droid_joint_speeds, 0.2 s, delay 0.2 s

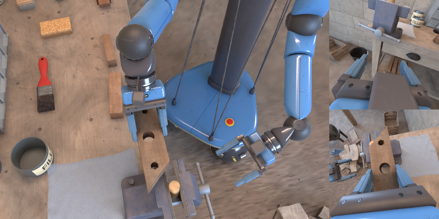R joints -19 29 87 15 -84 156, 651 45 195, 39 41 -82, 72 -70 0, 63. L joints 26 -2 77 76 -54 -95, 548 251 13, 81 -48 -34, -51 -86 0, 94. Torso joints 758. Camera 902 242 880, -41 -25 -87, -55 84 2

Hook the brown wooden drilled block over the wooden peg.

[-0.25, 0.50, -0.94, -0.11, 0.49, 0.14, 0.44, 0.00, 0.00, 0.00, 0.00, 0.00, 0.00, 0.00, 0.000]
